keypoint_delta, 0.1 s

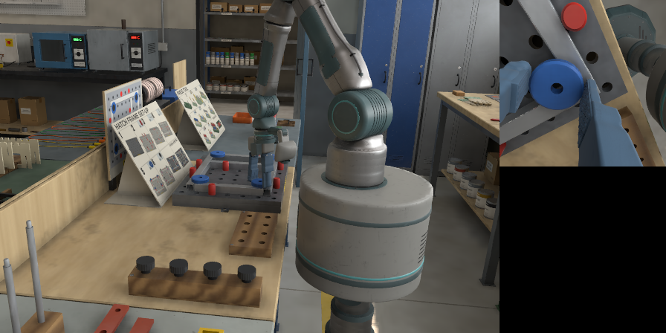R 65 518 1439, 6 99 -9, 60 -11 -79, 58. Base. Camera 598, 1 31 95, 100 -2 0

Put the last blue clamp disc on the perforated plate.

R500502499495501509507499493 B500500500
